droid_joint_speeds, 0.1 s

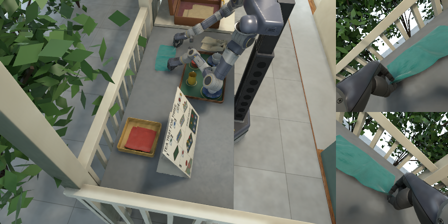R joints 70 42 -116 97 -11 -48 69, 503 -181 20, 26 -1 -97, 97 -1 26, 0, tips 15 40 123, 17 54 124, 6 45 63, -10 43 56, -22 42 51. L joints 45 39 -108 92 -14 -60 79, 506 77 19, 26 0 -97, -97 1 -26, 0, tips 15 -39 124, 16 -54 125, 7 -45 63, -10 -43 56, -22 -42 51. Torso joints 635. Base. Camera 318 1334 1270, 9 -56 -82, -99 -16 0

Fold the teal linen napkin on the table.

[-0.09, 0.07, 0.12, 0.05, 0.14, -0.06, -0.08, 1.00, 0.000, 0.000, 0.000, 0.000, 0.000, 0.000, 0.000, 0.000, 0.000, 0.000, 0.000, 0.000, 0.000, 0.000, 0.000, -0.07, 0.07, 0.12, 0.04, 0.13, -0.04, -0.09, 1.00, 0.000, 0.000, 0.000, 0.000, 0.000, 0.000, 0.000, 0.000, 0.000, 0.000, 0.000, 0.000, 0.000, 0.000, 0.000, 0.000, 0.000, 0.000, 0.00]
